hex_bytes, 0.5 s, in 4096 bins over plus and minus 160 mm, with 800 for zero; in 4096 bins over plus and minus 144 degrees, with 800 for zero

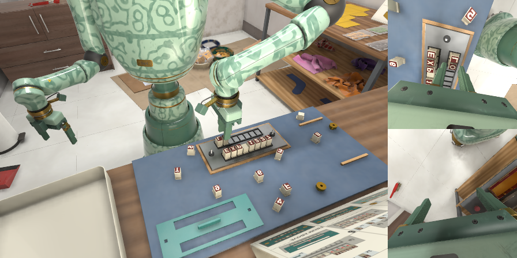R -535 583 594, 0 100 0, 98 0 -22, 110. L 71 506 517, 0 100 0, -34 0 94, 29. Base. Camera 585, -4 69 73, 100 5 0

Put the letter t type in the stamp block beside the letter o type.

800800800800800800000D696347CD7FF801897B08800800800
